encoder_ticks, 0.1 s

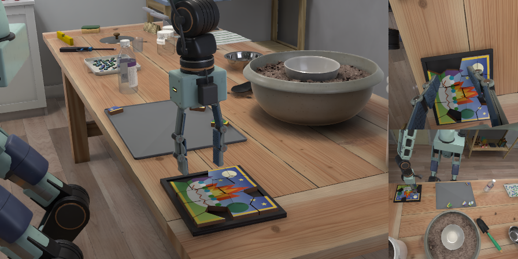R joints 11 50 -16 105 28 28 24, 469 -198 59, 1 0 -100, 94 33 1, 65. Torso joints 270. Base. Camera 359 -1178 510, 9 93 -37, 99 -11 -3
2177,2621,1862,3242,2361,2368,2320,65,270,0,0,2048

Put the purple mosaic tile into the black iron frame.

2126,2599,1879,3267,2319,2361,2283,60,270,0,0,2048
